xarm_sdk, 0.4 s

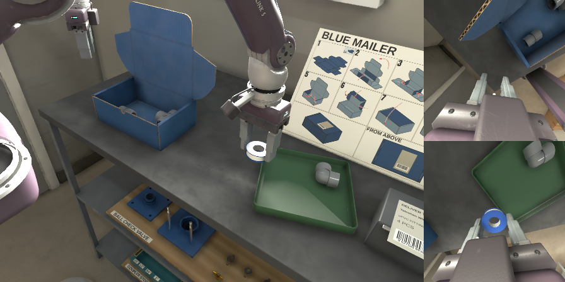R 492 -360 104, 2 -3 -100, -8 -100 3, 53. L 490 216 170, 0 1 -100, -73 -68 0, 34. Base. Camera 27 -558 505, 65 45 -62, 59 -80 4
right.set_servo_cartesian([491.9, -360.3, 103.6, 178.5, -1.5, -4.7])
right.set_gripper_position(479)
left.set_servo_cartesian([490.4, 216.1, 170.0, -179.7, 0.6, -46.8])
left.set_gripper_position(305)
base.move(0.0, 0.0, 0.0)

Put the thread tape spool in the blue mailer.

right.set_servo_cartesian([485.8, -255.6, 115.1, 179.1, -0.4, -1.5])
right.set_gripper_position(441)
left.set_servo_cartesian([490.3, 216.5, 169.9, -179.7, 0.6, -46.8])
base.move(0.1, 0.1, 0.0)
